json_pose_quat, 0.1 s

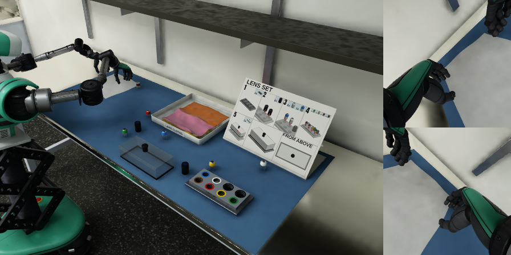R 666 -107 65, 3 4 -100, 98 17 3, 40, tips 15 19 124, 21 74 125, 4 74 125, -12 75 122, -27 77 109. L 669 87 61, 4 -2 -100, -99 16 -5, 40, tips 15 -20 124, 21 -74 125, 4 -74 125, -13 -75 121, -28 -76 109. Base. Camera -373 -1602 906, 62 56 -55, 67 -74 0
{"right": {"position": [0.666, -0.107, 0.065], "rotation": [0.003, -0.642, -0.766, -0.024], "gripper": 0.040, "thumb": [0.015, 0.019, 0.124], "index": [0.021, 0.074, 0.125], "middle": [0.004, 0.074, 0.125], "ring": [-0.012, 0.075, 0.122], "little": [-0.027, 0.077, 0.109]}, "left": {"position": [0.669, 0.087, 0.061], "rotation": [0.009, -0.647, 0.762, -0.023], "gripper": 0.040, "thumb": [0.015, -0.020, 0.124], "index": [0.021, -0.074, 0.125], "middle": [0.004, -0.074, 0.125], "ring": [-0.013, -0.075, 0.121], "little": [-0.028, -0.076, 0.109]}, "base": [0.000, 0.000, 0.000]}

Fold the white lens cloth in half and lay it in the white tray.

{"right": {"position": [0.662, -0.106, 0.041], "rotation": [0.004, -0.640, -0.768, -0.024], "thumb": [0.015, 0.020, 0.124], "ring": [-0.013, 0.075, 0.122]}, "left": {"position": [0.666, 0.088, 0.040], "rotation": [0.010, -0.647, 0.762, -0.024], "thumb": [0.015, -0.019, 0.124], "ring": [-0.012, -0.075, 0.121], "little": [-0.028, -0.077, 0.109]}}
